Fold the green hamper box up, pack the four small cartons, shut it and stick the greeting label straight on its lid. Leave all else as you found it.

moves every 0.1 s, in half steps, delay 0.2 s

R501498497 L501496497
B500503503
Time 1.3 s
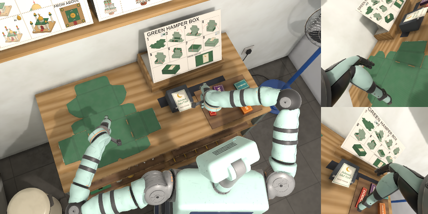C567 R569837406500600500501500600081t513490603i518589604m503590605e631754365 L459852368500600500500500400081t513510603i518411604m503411605e440814273

R504496498 B499512511
R499496498 L499498498 B497525522
B495536532
B494545540
B493553547
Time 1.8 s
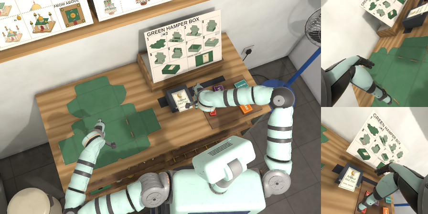C567 R557837405499600500496500600081t513490603i518589604m503590605e622754366 L449852362499600499505500400081t513510603i518411604m503411605e435814268

B492559552
B491561554
B491561554
B492558553
B493553548
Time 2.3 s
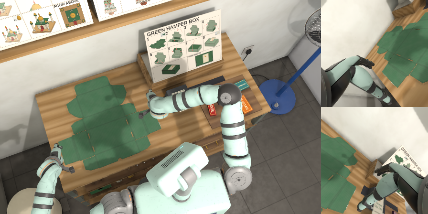C567 R501837394501600500477500597081t513490603i518589604m503590605e577754369 L404853331500600500524500403081t513510603i518411604m503411605e411814238

B494546541
B495537533
B497526523
B498514512
hold
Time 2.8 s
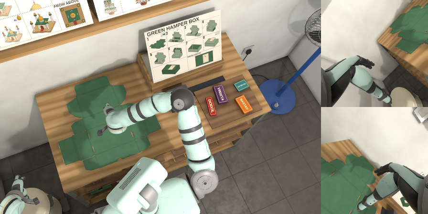C567 R459836376501600500461500592081t513490603i518589604m503590605e536754364 L373853298501600500539500408081t513510603i518411604m503411605e394814206

hold
hold
hold
hold
hold
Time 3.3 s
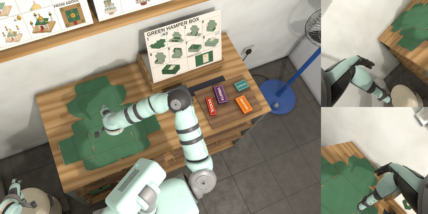C567 R458837376500600500460500592081t513490603i518589604m503590605e531754362 L372852296500600500540500408081t513510603i518411604m503411605e392814202

hold
hold
R504500500 L504496500
R502510499e495516504 L502510499e498496501
R500528500e497534512 L500528500e496498502
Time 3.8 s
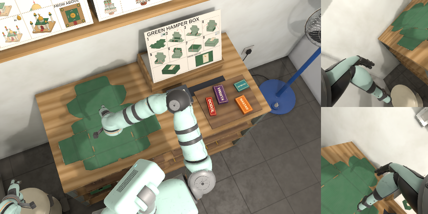C567 R457837375500600500460500592081t513490603i518589604m503590605e530754362 L372852296500600500540500408081t513510603i518411604m503411605e392814202

R500540500e497546517 L500538500e497514504
R503538501e498544514 L503538501500500500500e501522502
R504528498e499536512 L504528500e503522501
Re501520506 L504510498e502510499
R505494496 L505496496e500498500
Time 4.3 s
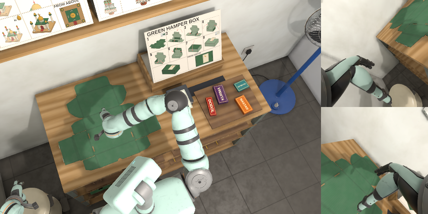C567 R457847375500600500460500592081t513490603i518589604m503590605e530763365 L371862296501600499540499408081t513510603i518411604m503411605e393816202

Le498496501
hold
hold
hold
Lm500501500
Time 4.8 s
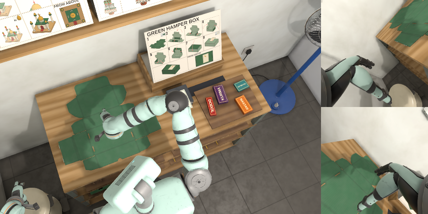C567 R457846375500600500460500592081t513490603i518589604m503590605e530765366 L372862296500600500540500408081t513510603i518411604m503411605e393817202

Li498500500m500516499
Li497500500m500537488
Li496500500m501547468
Li497500500m502535463
hold
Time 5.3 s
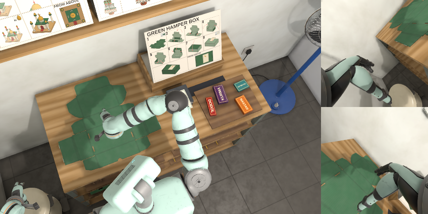C567 R457847375500600500460500592081t513490603i518589604m503590605e530765366 L372863296500600500540499408073t513510603i516411604m503438599e393817202

Li499500500
Lm500501494
Lm500500496
Rm500499500 Lm500500497
Ri498500500m500484499
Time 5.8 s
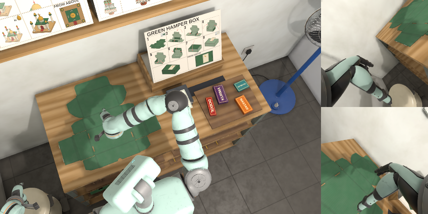C567 R457847375500600500460500592081t513490603i518589604m503590605e530765366 L372863296500600500540499408061t513511603i513411604m505464565e393817202

Ri496500500m500463488
Ri496500500m501453468
Ri497500500m502465463
hold
hold
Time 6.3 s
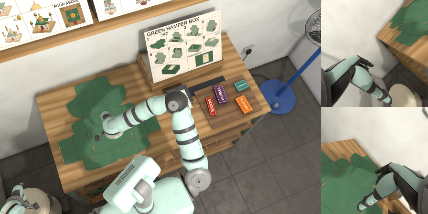C567 R457847375500600500460500592065t513490603i514589604m504545584e530765366 L372863296500600500540499408061t513511603i513411604m505464563e393817202

Rm500498494
Rm500500496
R503498496498500501500m500500497
R502504490493502503500
R500510480483504506500
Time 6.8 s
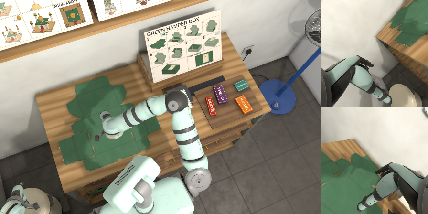C567 R457847375500600500460500592061t513489603i513589604m505536563e530765366 L372863296500600500540499408061t513511603i513411604m505464563e393817202

R496516469471508509500
R492518455460512514500e509528520
R489516443450514517500e514536525
R484510432439518520500e521544530
R480500428428526525500e527554534
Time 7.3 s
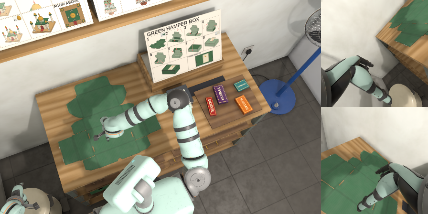C567 R455851365491596475466521592061t513489603i513589604m505536563e532770370 L372863296500600500540499408061t513511603i513411604m505464563e393818202

R475482428416532528500e536566539
R472462436409538531500e544574537
R470440454401546533500e549584534
R470418483393554535500e558590530
R473404522386560535500e564594523
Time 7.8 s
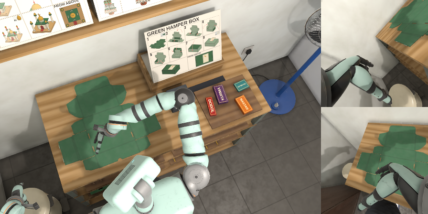C567 R446845345455549425478575562061t513489603i513589604m505536563e540785379 L372863296500600500540499408061t513511603i513411604m505464563e393818202

R482396566381566533500e568596514
R496398610377574535500e571598506
R513410651372580538500e569600497
R530434682370586538500
R546470693376588538500
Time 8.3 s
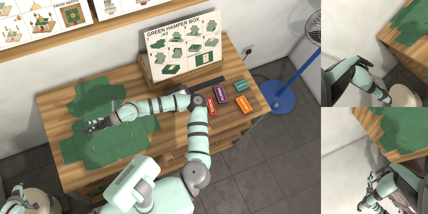C567 R439816363415457471462590478061t513489603i513589604m505536563e557808384 L372863296501600500540499408061t513511603i513411604m505464563e393818202

R559508680384586536500
R570542659391584531500
R580574635397582526500
R594600611401580520500e494576478
R606622585402578512500
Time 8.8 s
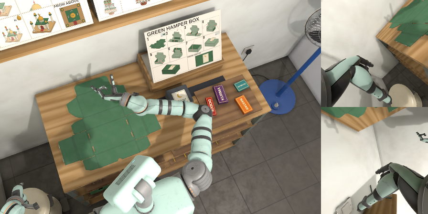C567 R455817416455468583411526462061t513489603i513589604m505536563e567829380 L372863296501600500540499408061t513511603i513411604m505464563e393818202

R613640558402574504500
R607636530406562493500e496542482
R588616505413546488500e494528487
R568592486420528489500e496512495
R551564476428512492500e499502498
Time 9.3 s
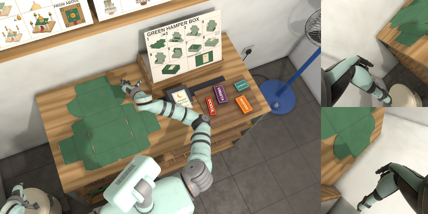C567 R484855433517550585402512513061t513489603i513589604m505536563e568845375 L372863296500600500540499408061t513511603i513411604m505464563e393818202

R539544471434504495500e499498503
R529526467441498501500e499494503
R522514466447494505500e499494503
R518502467452492507500e500492504
R514496469460490508500e500494504
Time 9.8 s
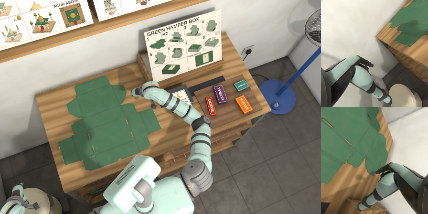C567 R496871424524591534403524506061t513489603i513589604m505536563e568845374 L372863296500600500540499408061t513511603i513411604m505464563e393818202

R512490473465490510500e499494503
R510488478471492509500e499494503
R507488481477492508500e499496503
R504488485484494508500e496498502
R504490489489496505500
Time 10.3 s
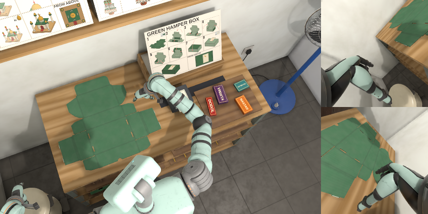C567 R499870416516598508402516492061t513489603i513589604m505536563e569844375 L372863296500600500540499408061t513511603i513411604m505464563e393818202

R504496494495498503500
hold
hold
R502496499
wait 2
R503494496
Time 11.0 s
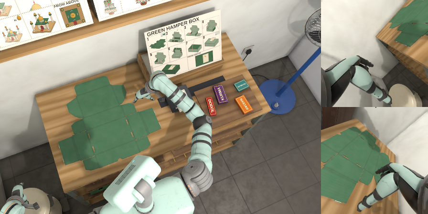C567 R499869415512599502401512488061t513489603i513589604m505536563e569844375 L372863296500600500540499408061t513511603i513411604m505464563e393818202

hold
hold
R502498499 L501498502500502500500
R502506499t500506501i500495501 L505504520503516501500t500494501i500506501
R502514499498500501500t500509500i500490498 L509512542506530499500t500491500i500511498
R502518499t500511495i500487493 L512514550505534497500t500488495i500511494
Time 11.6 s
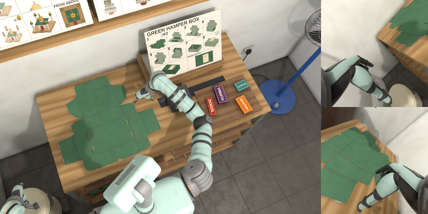C567 R499869414512599502401512489061t513489603i513589604m505536563e570844375 L372863296501600499540499408061t513511603i513411604m505464563e393818202

R502518499t500513488i500486486 L514514549506536499500t500487488i500512487
R502516499t500511487i500489489 L516514548506538499500t500489487i500511489
R504516498t500511491i500490494 L517514547506536499500t500489491i500510493
R504518498t500506498i500501500 L518514549506536499500t500494498i500499500
R502518499t500507498i501494498m500500498 L517514550506536499500t500494499i501505498m500500498
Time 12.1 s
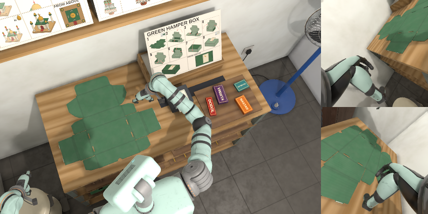C567 R499874415512599501401512488033t513507595i513569593m505536563e569847373 L374868310502600504508504400033t513493595i513431594m505464563e385818212

R502516499t500502499i500497499m500500499 L514514549506536499500t500498499i500503499m500500499
R502516499t500504498i500495498 L514514549506536499500t500497499i500502499
R502516499t501512497i502489497m500500498 L514514549506536499500t500498499i500503500
R501518497t501502500i500500501m500500501 L514514549505536497500t501490497i502512496m500500499
R503518496t501504499i501494499m500501500 L516512548505536497500t500499500i500502500m500500501
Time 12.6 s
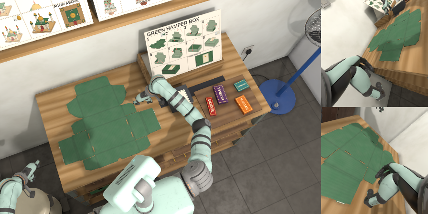C567 R499880415512599501401512488021t513515590i514562591m505536562e569849372 L378873324505600507474508404022t513485591i513436591m505464562e377820227

R502516499t500495501i499505502m500500502 L517512550506536499500t501495499i501506499m500500499
R502516499m500500501 L517514550506536499500t500504501i499495502m500500501
R502518499 L515514551506536499500
R504518498 L514514549506536499500
R504518498 L515518546506534499500
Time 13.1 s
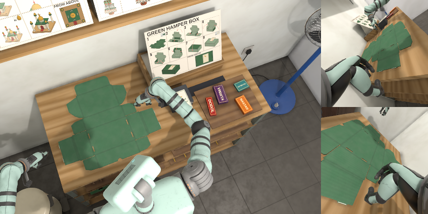C567 R499885414512599501401512488017t514519590i514560591m505536562e569852370 L382878338510599510442514419013t514479590i514443590m505464561e375835245

R501516497 L512540534504524500500
R501514497 L507560519503512501500
R501508497 L504542505503506501500
L502512499
L501498497
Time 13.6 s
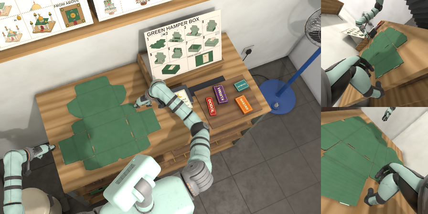C567 R499891415512599501401512488019t514517590i514561591m505536562e568854369 L385888349514598511424518438019t513483590i514439591m505464562e378846262

hold
hold
hold
L501494497
L501492497
hold
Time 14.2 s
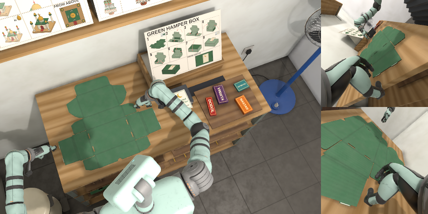C567 R499891414512599501401512488019t514517590i514561591m505536562e568855369 L385890349514598511423518439019t513483590i514439591m505464562e378847262

hold
hold
R497524504
R494550507
R497546504
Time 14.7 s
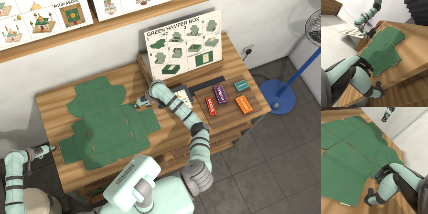C567 R499892415512599501401512488019t514517590i514561591m505536562e568855369 L385890349514598511423518439019t513483590i514439591m505464562e378847262

R500528500
R501510497
hold
hold
hold
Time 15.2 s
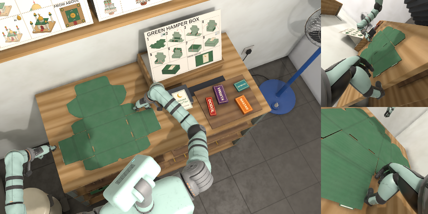C567 R498901415512599501401512488019t514517590i514562591m505536562e565858367 L385890349514598511423518439019t513483590i514439591m505464562e378847262

R502504499
R504508500
hold
R504506498
hold
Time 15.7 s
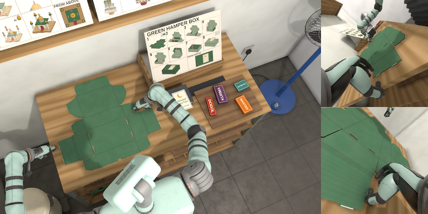C567 R498902416511599501401511488019t514517590i514561591m505536562e565858367 L385889349514598511423518439019t513483590i514439591m505464562e378847262

hold
R489502492 L502500499
R473498484i500501502 L502502499
R462498480e471508498 L502502499
R459498479i499503502 L500502500
R461500478 L499502498
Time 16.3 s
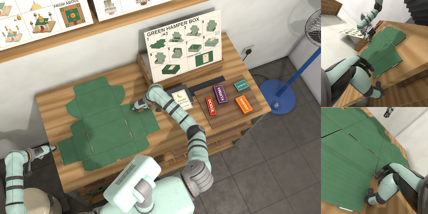C567 R495902414511599501401511489019t514517590i514560591m505536562e563859367 L385890349514598511423518439019t513483590i514439591m505464562e378847262

R462500480 L501500497
R470500483i499504501 L502502499
R479498488 L501502502
R494484496 L500502500498500501500
R509470505501500502500 L502502499
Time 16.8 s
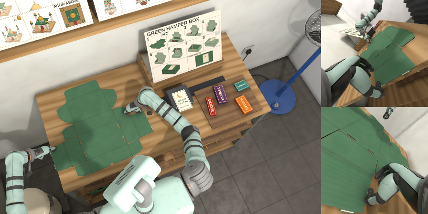C567 R485902409512599501401512488019t514517590i514560592m505536562e557860366 L385892349514598511423518439019t513483590i514439591m505464562e379848262

R529466502499500512500i500500499 L502502499
R549472492498500523500i500498499 L504502498
R558478482497500528500 L504500498
R560484472496500529500 L502500499
R559494455496500524500i500499500 L500502500
